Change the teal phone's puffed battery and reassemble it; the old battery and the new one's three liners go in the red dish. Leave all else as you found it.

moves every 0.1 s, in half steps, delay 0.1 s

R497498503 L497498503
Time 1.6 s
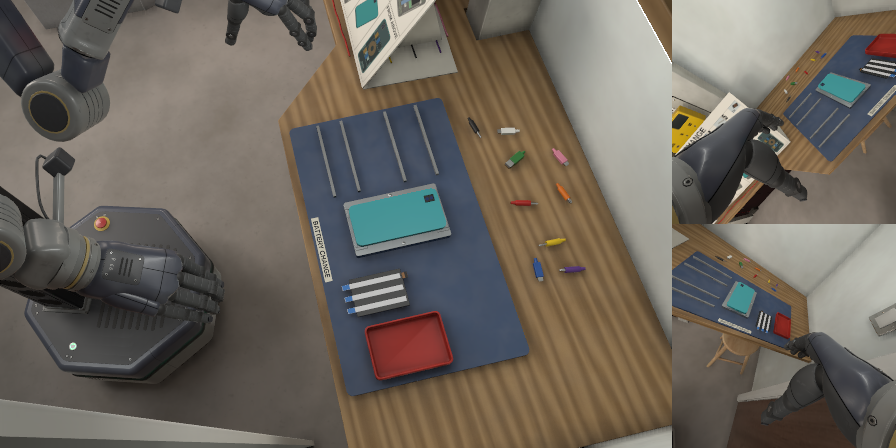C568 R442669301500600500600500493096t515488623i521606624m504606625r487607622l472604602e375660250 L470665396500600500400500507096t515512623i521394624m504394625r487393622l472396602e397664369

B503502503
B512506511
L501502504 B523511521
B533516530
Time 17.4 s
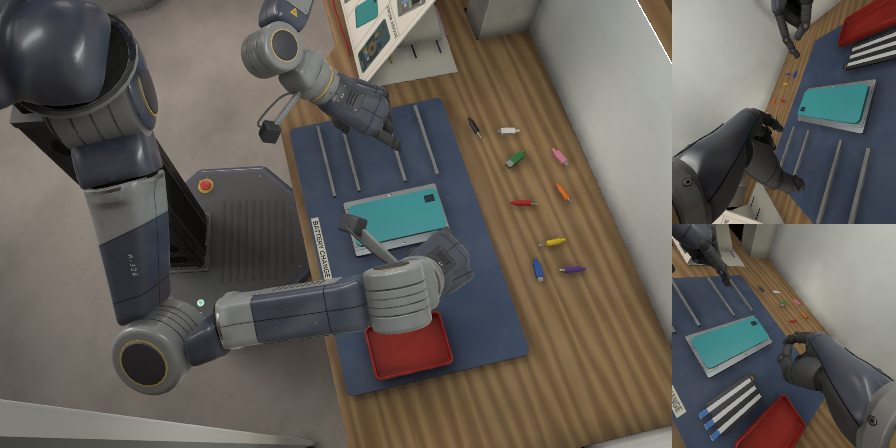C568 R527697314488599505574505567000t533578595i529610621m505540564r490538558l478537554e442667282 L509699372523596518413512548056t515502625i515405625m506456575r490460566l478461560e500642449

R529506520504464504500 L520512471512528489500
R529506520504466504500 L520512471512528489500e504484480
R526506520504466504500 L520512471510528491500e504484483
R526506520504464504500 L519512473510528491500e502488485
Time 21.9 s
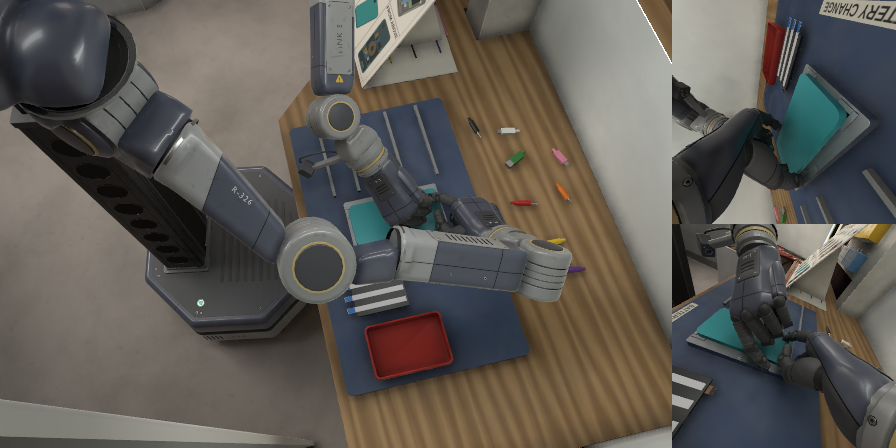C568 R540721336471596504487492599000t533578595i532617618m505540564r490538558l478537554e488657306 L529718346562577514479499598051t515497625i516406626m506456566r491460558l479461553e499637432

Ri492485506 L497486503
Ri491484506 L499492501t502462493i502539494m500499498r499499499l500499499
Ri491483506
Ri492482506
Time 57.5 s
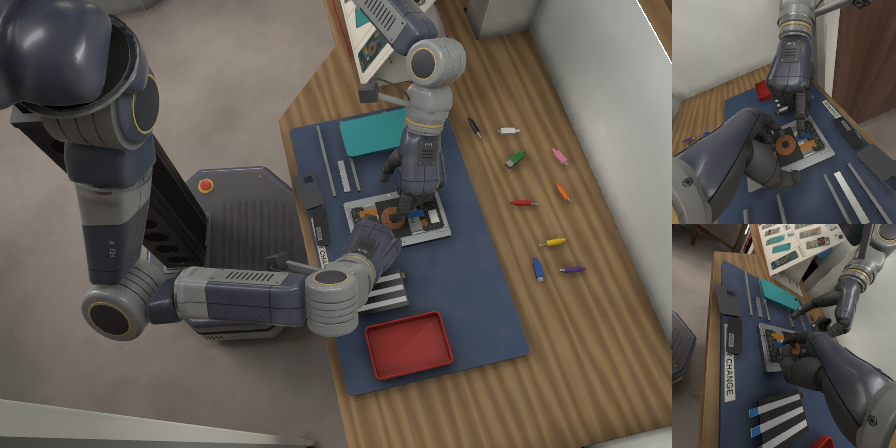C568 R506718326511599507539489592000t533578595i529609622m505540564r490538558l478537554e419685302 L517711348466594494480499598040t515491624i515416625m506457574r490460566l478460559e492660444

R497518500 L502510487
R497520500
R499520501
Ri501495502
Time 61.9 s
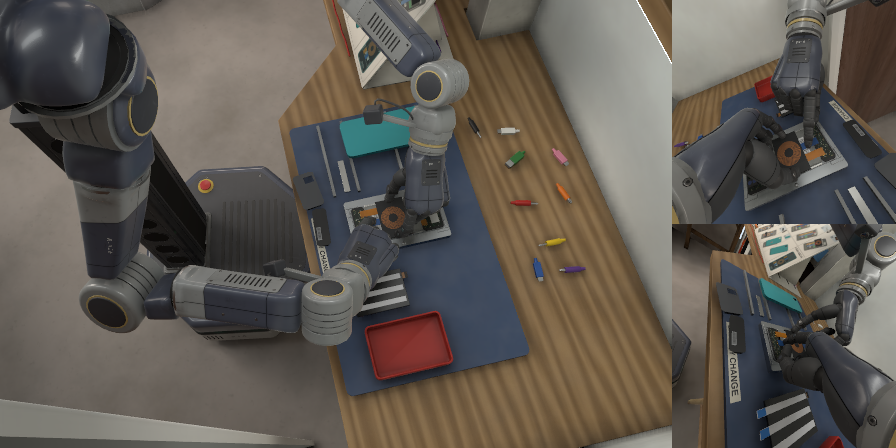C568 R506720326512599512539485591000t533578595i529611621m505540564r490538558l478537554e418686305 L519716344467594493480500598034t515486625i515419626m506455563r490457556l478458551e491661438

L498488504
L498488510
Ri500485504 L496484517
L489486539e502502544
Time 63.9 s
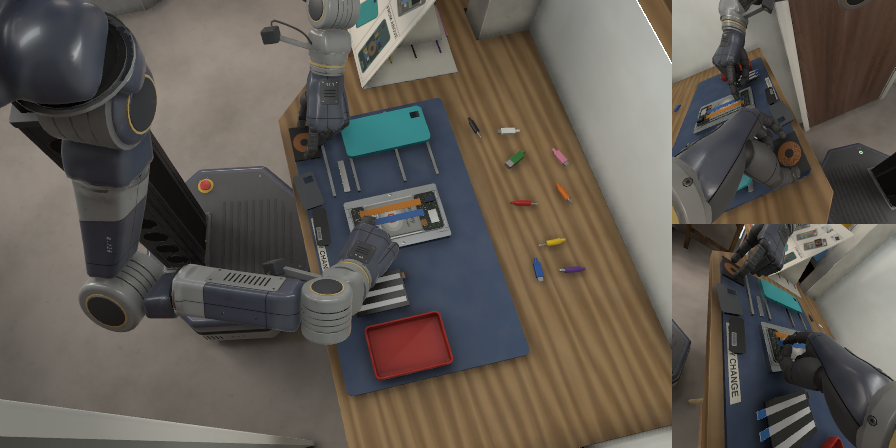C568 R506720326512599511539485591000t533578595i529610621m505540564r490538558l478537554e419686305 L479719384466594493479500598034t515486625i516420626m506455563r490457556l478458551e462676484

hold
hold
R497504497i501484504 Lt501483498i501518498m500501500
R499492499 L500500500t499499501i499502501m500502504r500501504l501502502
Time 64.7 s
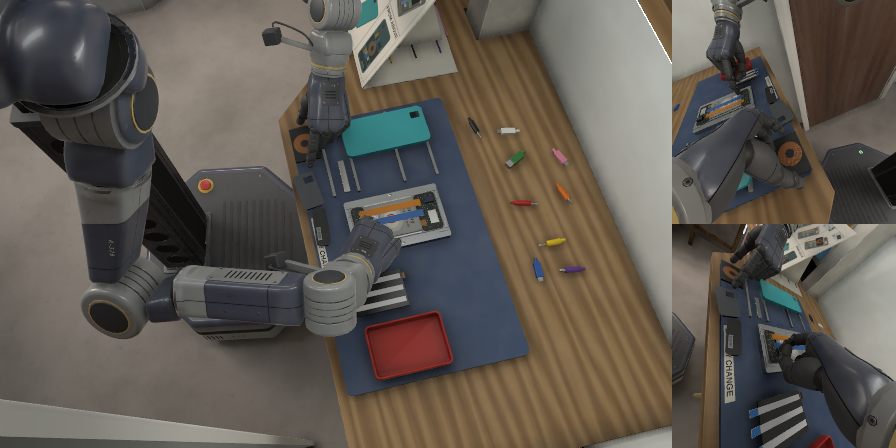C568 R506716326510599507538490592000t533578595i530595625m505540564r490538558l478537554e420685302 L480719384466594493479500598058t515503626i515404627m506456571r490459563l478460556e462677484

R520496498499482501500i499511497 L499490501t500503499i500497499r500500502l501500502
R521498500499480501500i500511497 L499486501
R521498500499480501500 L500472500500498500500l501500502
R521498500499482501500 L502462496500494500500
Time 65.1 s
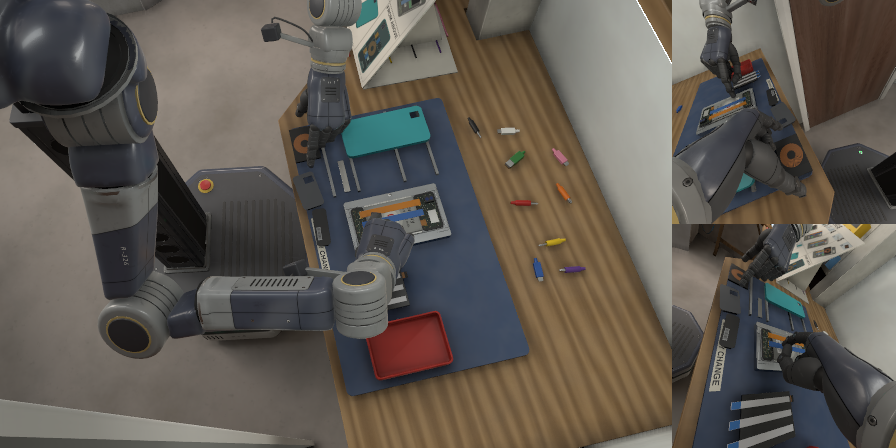C568 R511715326507599507524491597000t533578595i529608622m505540564r490538558l478537554e429681295 L480717384466594493479499598065t515508624i515401626m506456574r490460566l479461558e463676484

R521500500497482503500 L512470487497482500500
R521498500497480503500 L521486479496472501500l500500501
R520498498499480501500 L527496473497466503500e498510489
R521498500500482503500 L529498472497464503500
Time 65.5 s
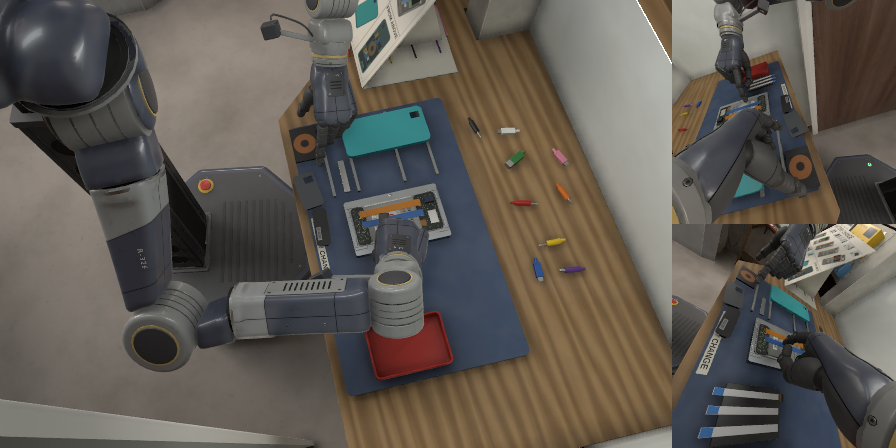C568 R516715325504600506510493599000t533578595i529609621m505540564r490538558l478537554e439676290 L484711380467593486463501593065t515509624i515401626m506456574r490460566l478461559e463676483

R521498500500482503500 L529500472496464501500
R521498500499482501500 L527500470497464500500
R521498500499480501500 L529500472497464500500
R518500500499480501500 L527500473497464503500
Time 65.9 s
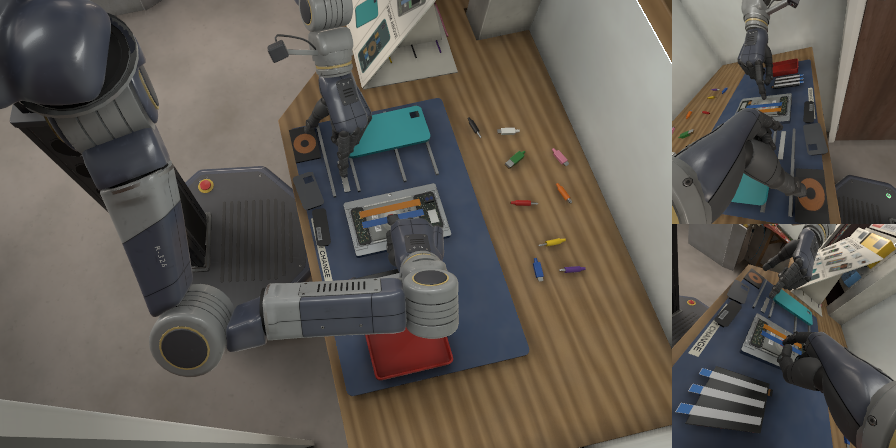C568 R521715325501600506496494600000t533578595i529609621m505540564r490538558l478537554e449672288 L491711373471593476439502579065t515509624i515401626m506456574r490460566l478461559e462680479

R518506500499484501500 L527500473497464503500
R516512499499488501500 L526500472497464500500
R506518500499492501500e520490501 L526500472497464500500
R500520500 L526500472497464500500
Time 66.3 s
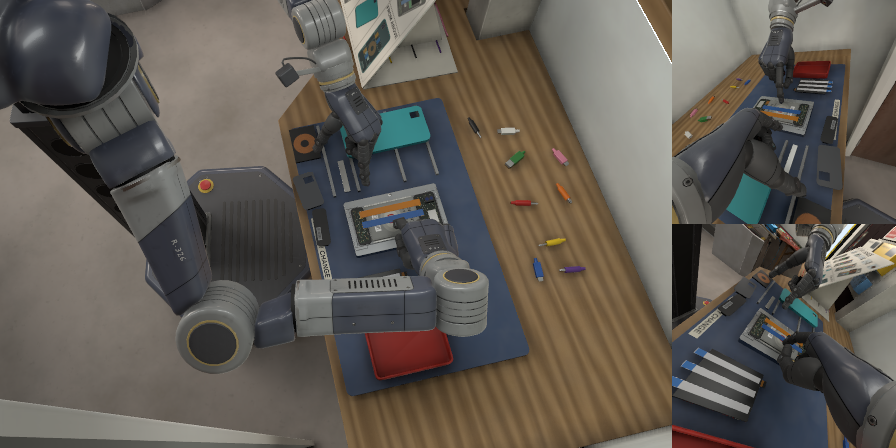C568 R525717324499600506484494599000t533578595i529609621m505540564r490538558l478537554e458668288 L497711366478592466420502560065t515509624i515401626m506456574r490460566l478461559e459685471

R497520500 L527500470497464500500
R497518500 L527500470496464501500
R497516500 L527500470496464501500
R497514503 L529500472499464501500
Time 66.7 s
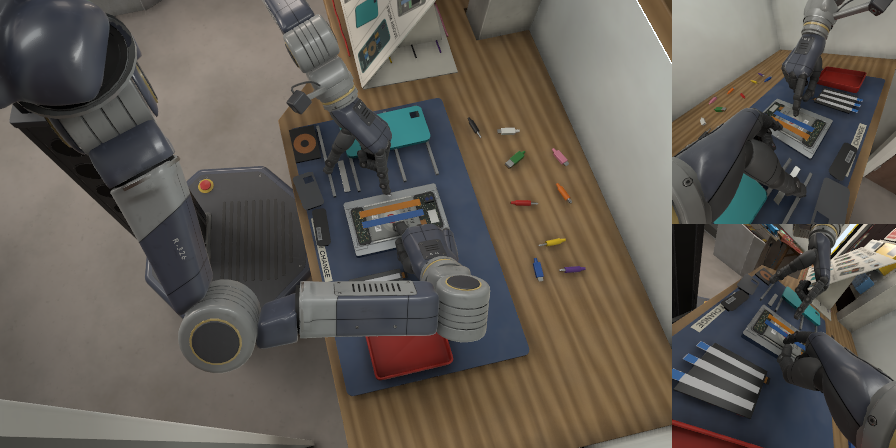C568 R525719324499600507484493598000t533578595i529612620m505540564r490538558l478537554e459668288 L504711359487590459407502536065t515509624i515401626m506456574r490460566l478461559e459688461

L529500472499464501500e528494459
Ri500496502 L529500472496462501500e528490459
L526500472496462501500
Ri499495502 L526498472496464501500
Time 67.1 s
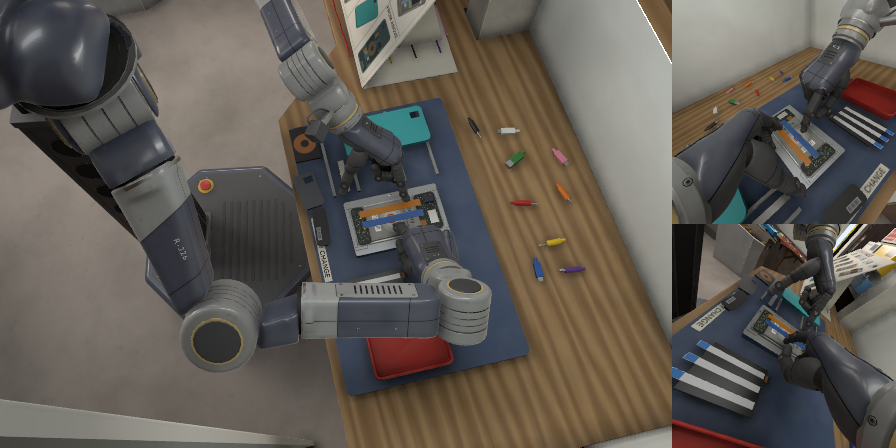C568 R525720324498600508483492598000t533578595i529613620m505540564r490538558l478537554e459668288 L511712352497589455400501508065t515509624i515401626m506456574r490460566l478461559e464687452

Ri499494502 L526498472497466500500
Ri499494503 L523500474497470500500
L517506483497478500500
Ri499493503 L509510492499486501500
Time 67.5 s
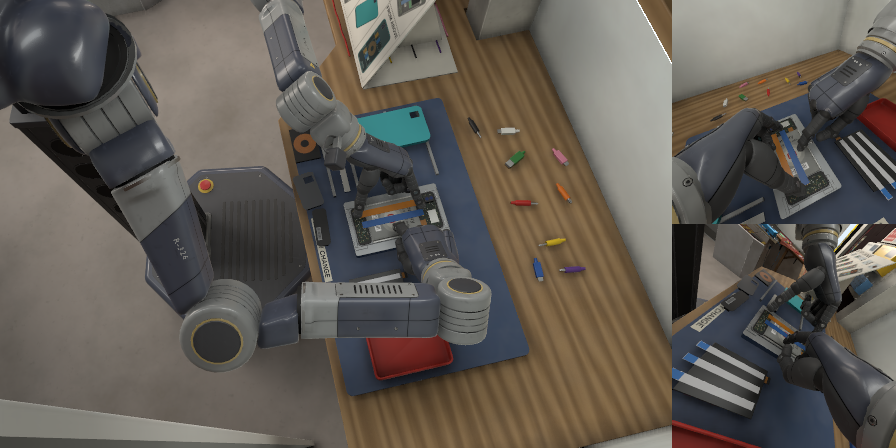C568 R525719324498600508483491598000t533578595i529612621m505540564r490538558l478537554e459668288 L517712345508588454401500484065t515509624i515401626m506456574r490460566l478461559e469684441

Ri499494502 L503508497
Ri499493502
hold
R497512503i499493503
L499500501
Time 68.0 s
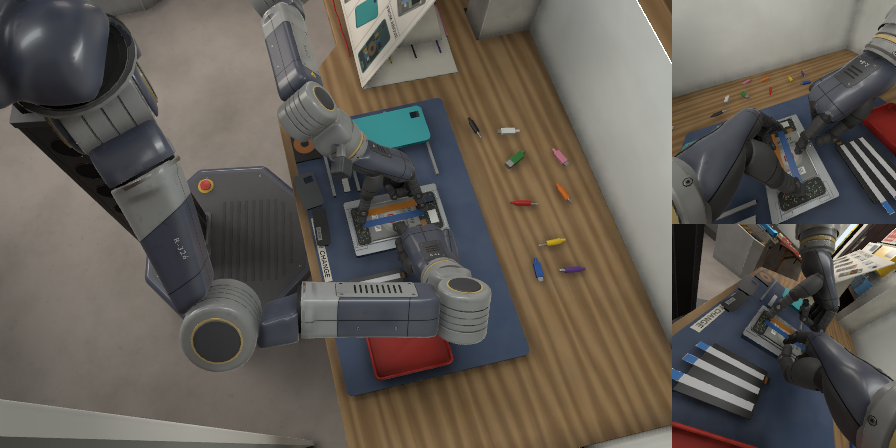C568 R525719324498600509483491598000t533578595i529611621m505540564r490538558l478537554e459668289 L518713345509588454402500480065t515509624i515401626m506456574r490460566l478461559e469684438

Ri499492503 L499508501
L499518501500498500500
L499518501
L499512501
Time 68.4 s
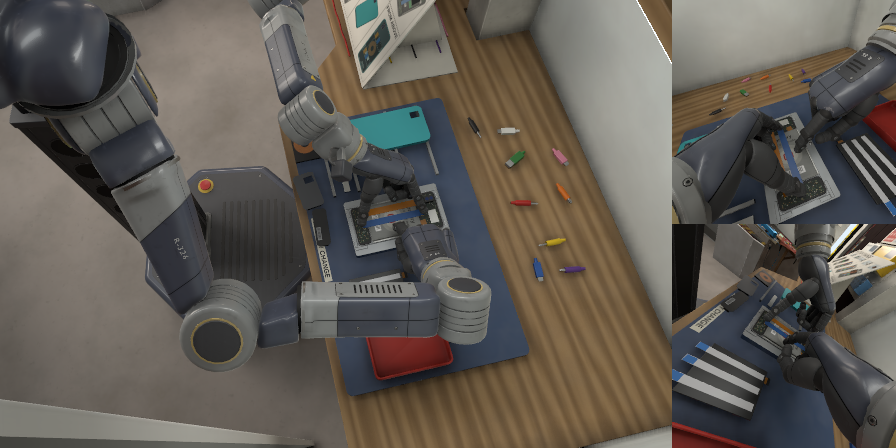C568 R525719324498600509483491598000t533578595i529611621m505540564r490538558l478537554e459668289 L518716344510588454402500479065t515509624i515401626m506456574r490460566l478461559e469684438

Ri499492503
Lt500499500i500497499
Ri500492503
Li499497499
Ri500491503 Lt499494501i499501499
Lt500492501i500503500
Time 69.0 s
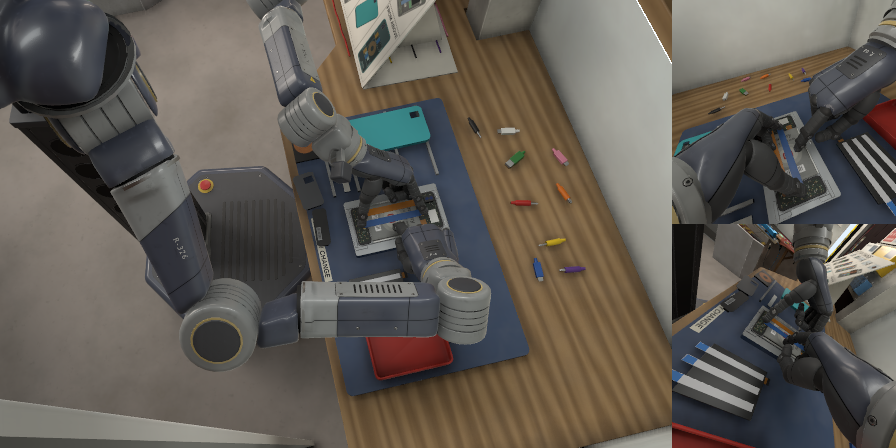C568 R525719324498600509483491598000t533578595i529611621m505540564r490538558l478537554e459668289 L518716344510588454402500479066t515509624i515400625m506456574r490460566l478461559e468684438

Li500503500
hold
Li499500499
Lt499500500
Ri499491502 Lt499496501i499498500
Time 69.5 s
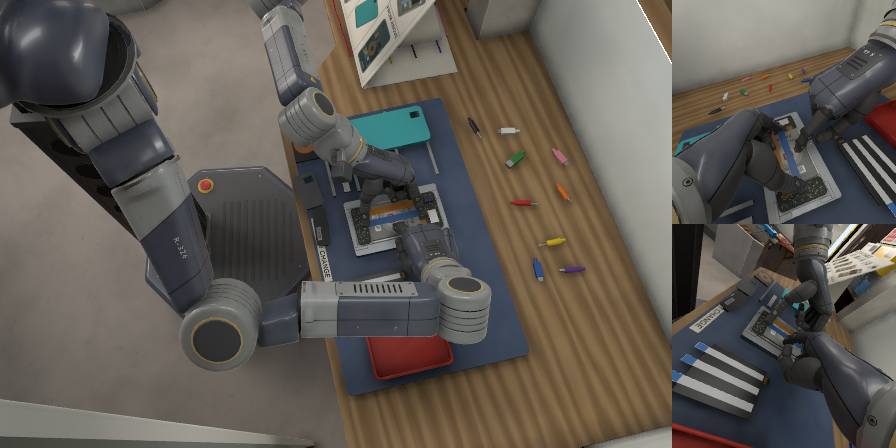C568 R525719324498600509483491598000t533578595i529610621m505540564r490538558l478537554e459668289 L518716345510588454402500479059t516504624i515403626m506456574r490460566l478461559e468684438

Lt499490501i500504501m500500498r500500498l501500499
Lt500484501i500511502m500500497r500500497l501500497
Ri499490503 Lt500484501i500513502m500500497
Ri499489503 Lm500500497r500500497l501500497
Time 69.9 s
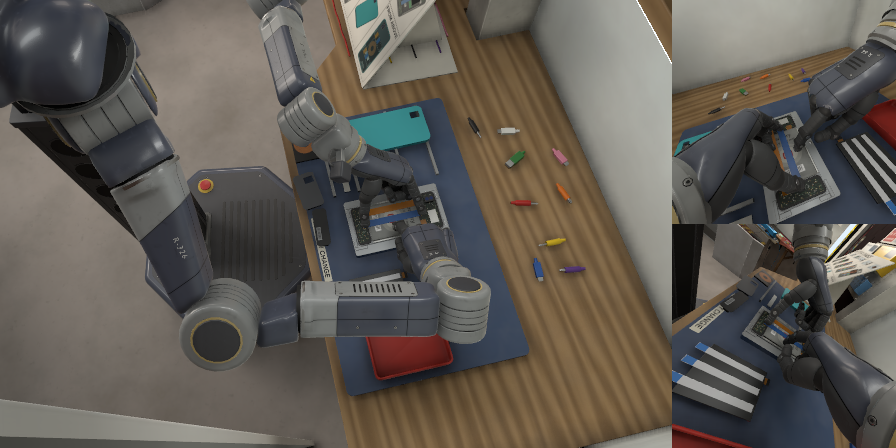C568 R525719324498600509483491598000t533578595i529610621m505540564r490538558l478537554e459668289 L518716344510588454402500479056t516501625i516404627m506456572r490460564l479460557e468684438

Ri499490503 Lm500500497r500500497
Lm500500497l500500498
Ri499491504 Lm500500497r500500497l500500498
Lm500500497l500500498
Ri499489504
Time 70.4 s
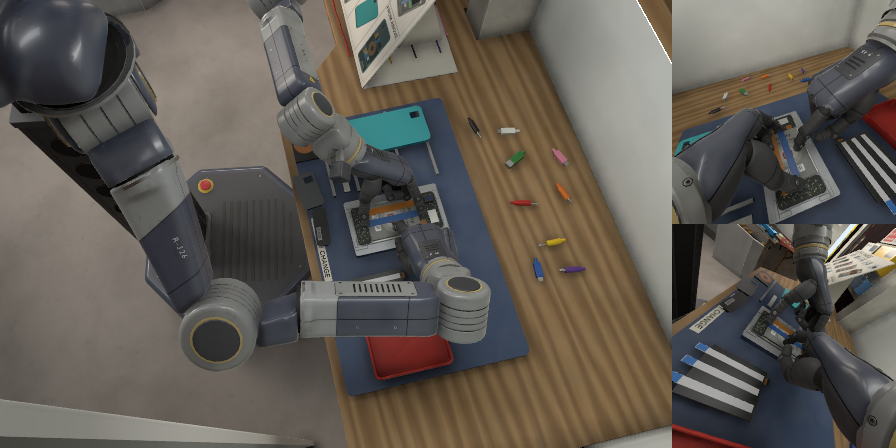C568 R525719324498600509483491598000t533578595i529610621m505540564r490538558l478537554e459668289 L518716344510588454402500479056t516501625i516404626m506456567r490460560l479460554e468684438

Lm500500497r500499498l500499498
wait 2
L505504503m500499498r500499499l500499499
L508504503
L510502505
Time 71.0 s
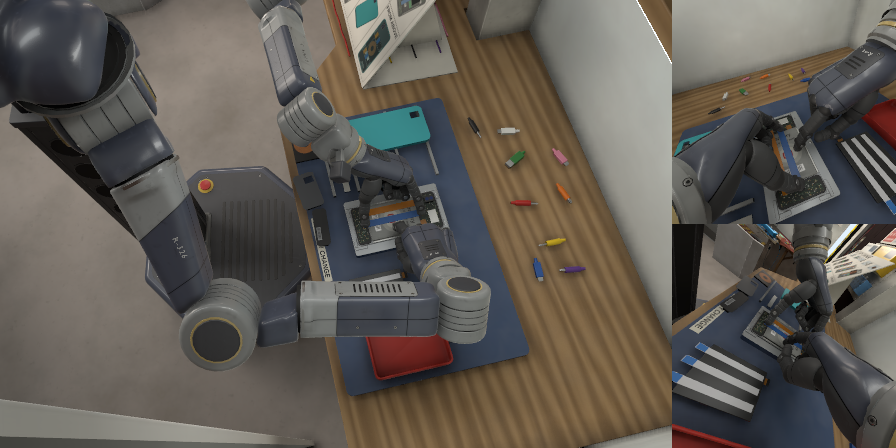C568 R525719324498600509483491598000t533578595i528610621m505540564r490538558l478537554e459668289 L518716344510588454402500480057t516502625i516404626m506456564r490459557l478459552e468684438

Ri500489503 L511500506r500499499
L512500505
L510498505500498500500
L508496506
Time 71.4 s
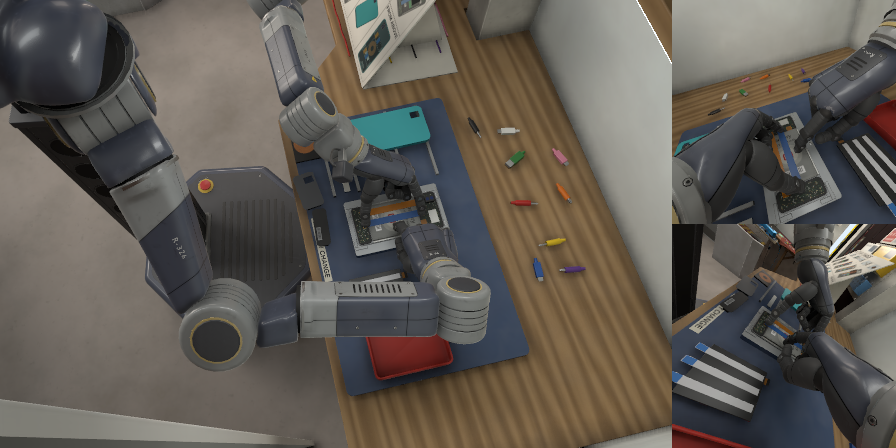C568 R525719324498600509484491598000t533578595i528610621m505540564r490538558l478537554e459668289 L519716344510588454402500480058t515504624i515407627m506455562r490458556l478459551e469684438

hold
L507494505
Ri500489504 L507492505
L504490504
hold
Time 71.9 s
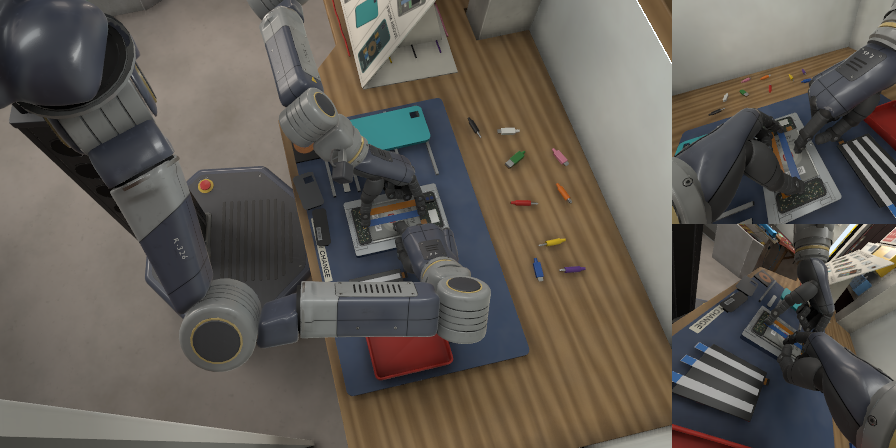C568 R525719324498600509484491598000t533578595i529610621m505540564r490538558l478537554e459668289 L519716344510588454402500479058t515504624i515407627m506455562r490458556l478459551e469684438

L500490503r499499500
L497486503
L494482505
L498480515i500511502e505498512
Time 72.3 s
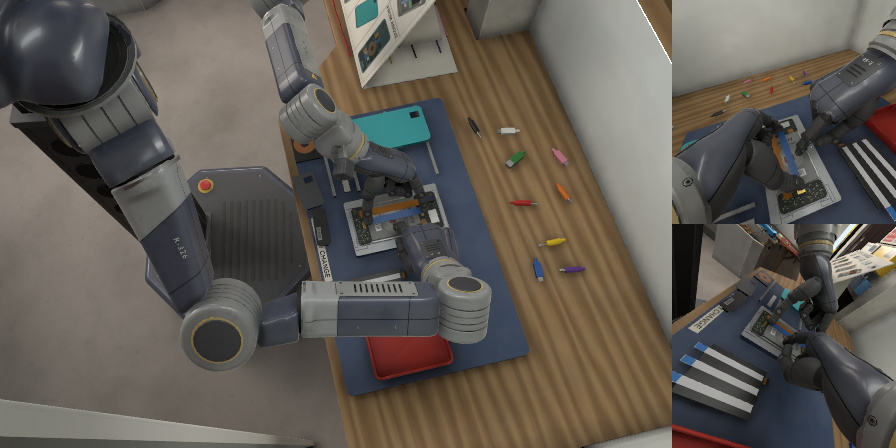C568 R525719324498600509484491598000t533578595i529610622m505540564r490538558l478537554e459668289 L519714345510588454402500479056t516501625i515403626m506455562r490457556l478459551e469684438

L508486539e497506530
L522496561e483514544
Ri500489503 L532504578e473518554
L539506589e467518556
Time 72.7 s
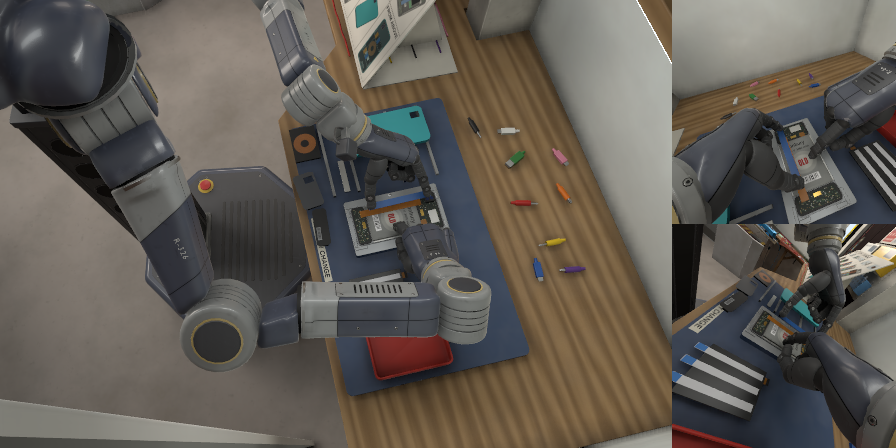C568 R525719324498600509484491598000t533578595i529610622m505540564r490538558l478537554e459668289 L521711352510588454402500479056t516500625i515402626m506455562r489457556l478459551e468685444

L540508590
L539508586
L531512568
Ri499489503 L523518549
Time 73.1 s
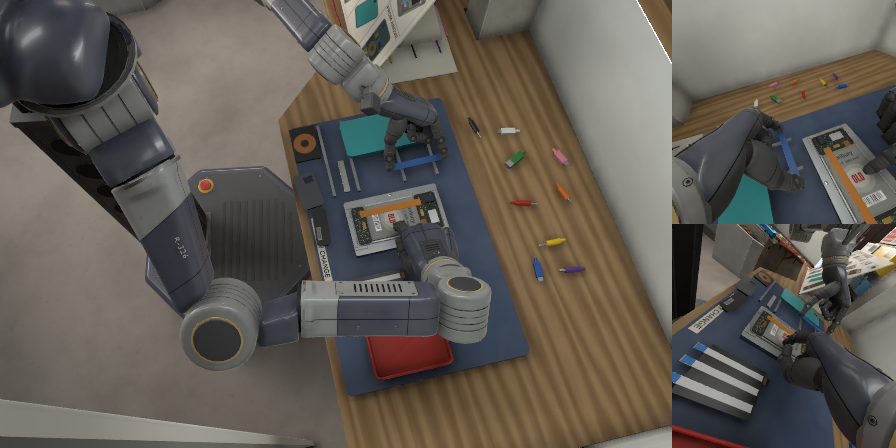C568 R525719325498600509484491598000t533578595i529610621m505540564r490538558l478537554e459668289 L530713372510588454402500479056t516500625i515402626m506455562r489457556l478459551e459689455

L511524528
L502526509
L499520501
L499512501
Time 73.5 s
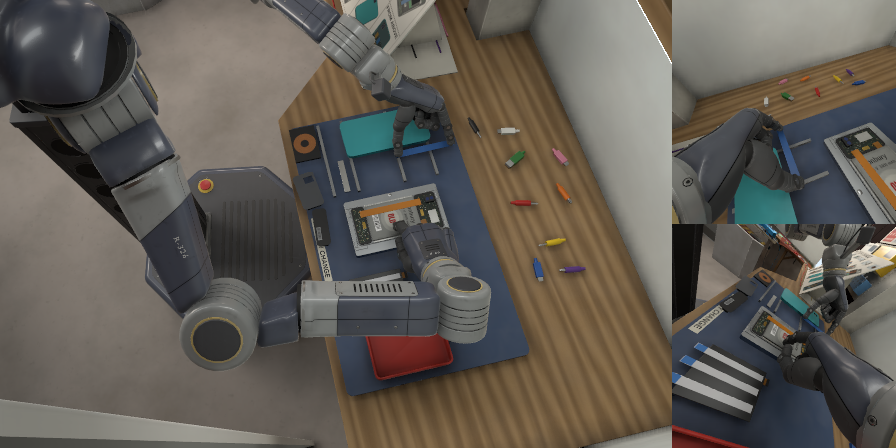C568 R525719325498600509484491598000t533578595i529610621m505540564r490538558l478537554e459668289 L533718379510588454402500479056t516500625i515402626m506455562r489457556l478459551e455691458

L500506500
hold
Ri500490503
hold
hold
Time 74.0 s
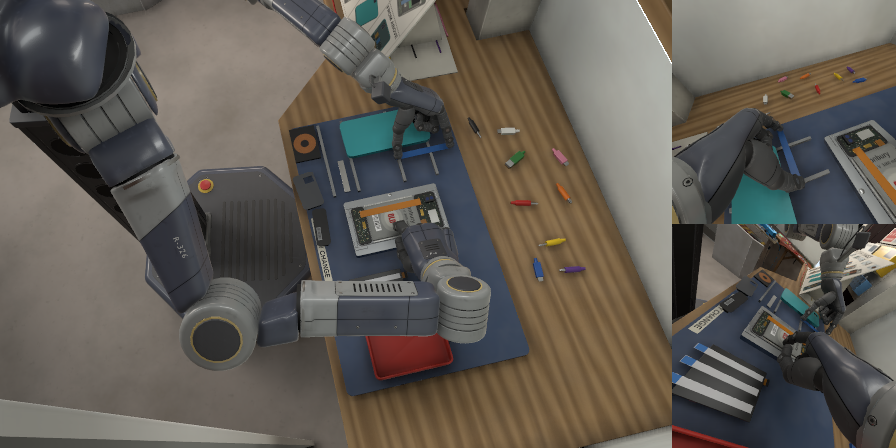C568 R525719325498600509484491598000t533578595i529610621m505540564r490538558l478537554e459668289 L533719379510588454402500479056t516500625i515403626m506455562r489457556l478459551e454691458

L499502501t499492501i500508501m500500503r500501501l500501501
L499500501t499501501i500501500m500501506r501502506l501501503
Lt499507499i500496499m500501510r500501506l501502507
Ri499490504 L499498499t499508499i500495499m500501508r500501504
L499496499t499508498m500500506r500500502
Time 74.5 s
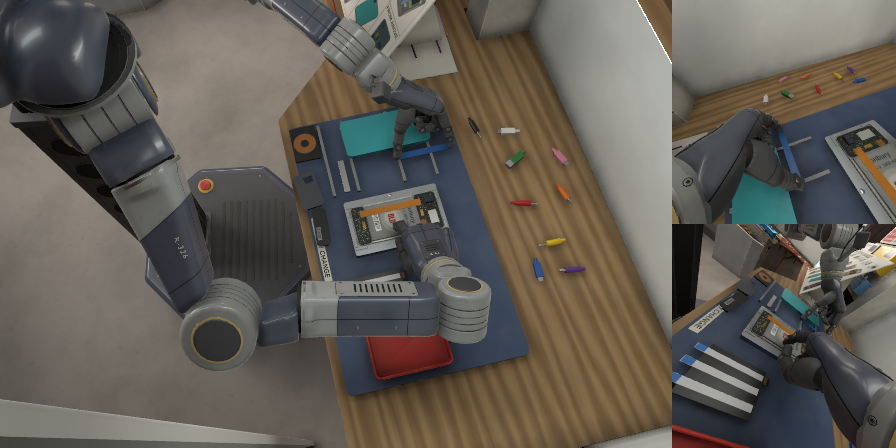C568 R525719324498600509484491598000t533578595i529610621m505540564r490538558l478537554e459668289 L533719379510588454402500479060t516503625i515401626m506457571r490459562l479461556e454691458

L500492500r500500502l500500502e510496505
L499488501t500501500r500500502l500500502
Ri500490503 L499484501r500500502
L497472497
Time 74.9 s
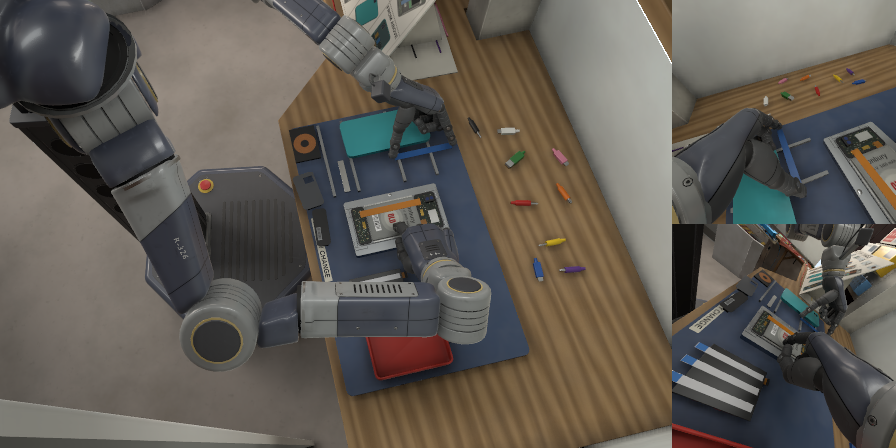C568 R525719324498600509484491598000t533578595i529610622m505540564r490538558l478537554e459668289 L533717378510588454402500479067t515509624i515398625m506456575r490459564l478461559e455691458

Ri500491503 L494464490t500499500r500501501
Ri499490503 L479474465r500501501
L463488437
L455498420
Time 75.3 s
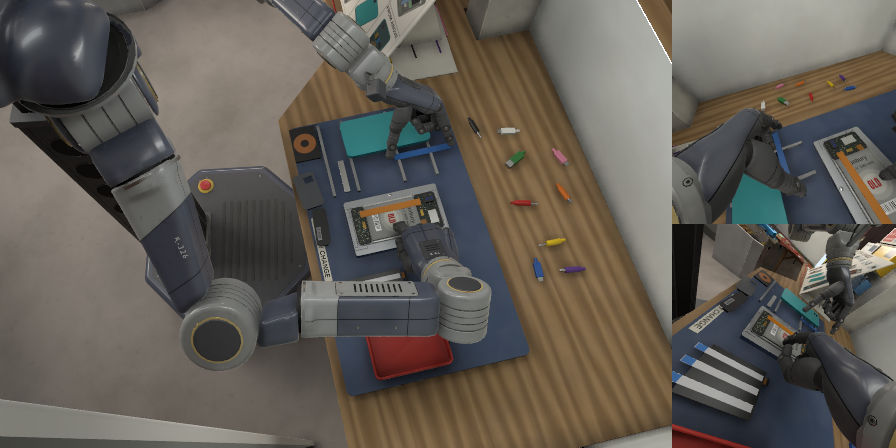C568 R525719324498600509483491598000t533578595i529610622m505540564r490538558l478537554e459668289 L530711373510588454402500479066t515508624i515398625m506456575r490460566l478461560e459689456

L454500418e535486458
L455500422e534484457
Ri500490503 L461500433
L473506452
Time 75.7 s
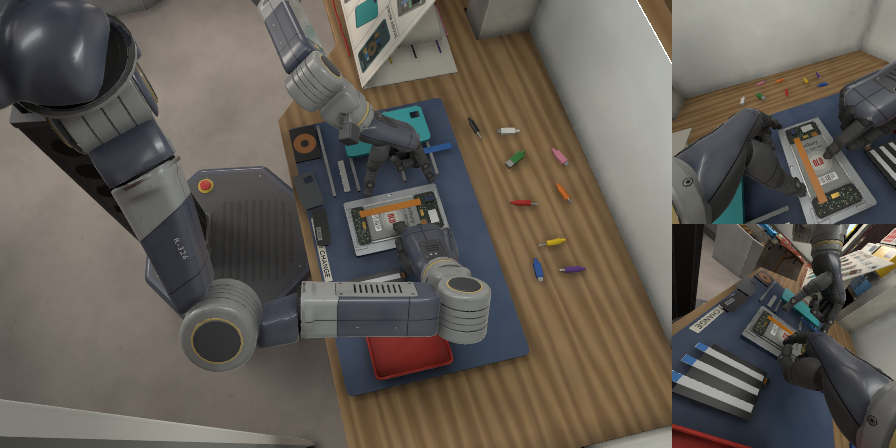C568 R525719324498600509483491598000t533578595i529610621m505540564r490538558l478537554e459668289 L520711355510588454402500479066t515508624i515398625m506456575r490460566l478461560e465687447

L483512472
L492508491
L497502500
Ri499489503
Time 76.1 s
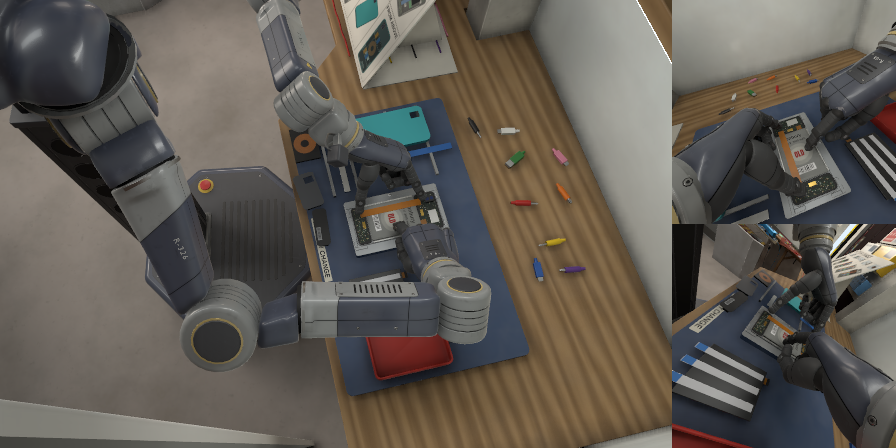C568 R525719324498600509484491598000t533578595i529610621m505540564r490538558l478537554e459668289 L517713349510588454402500479066t515508624i515398625m506456575r490460566l478461560e467686442

hold
L499502501
L499510501
L499518501
L501516501
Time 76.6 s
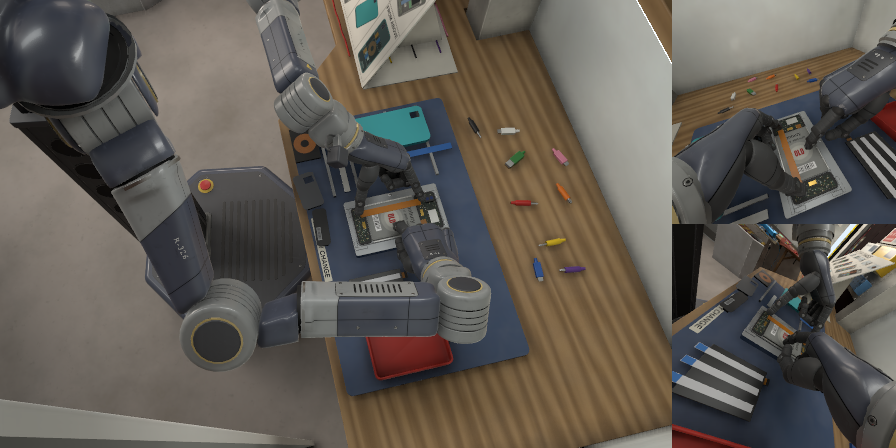C568 R525719324498600509483491598000t533578595i529610621m505540564r490538558l478537554e459668289 L517715349510588454402500479066t515508624i515398625m506456575r490460566l478461560e467686442

L500512503
L499506501
L499504501
hold
Lt499500500
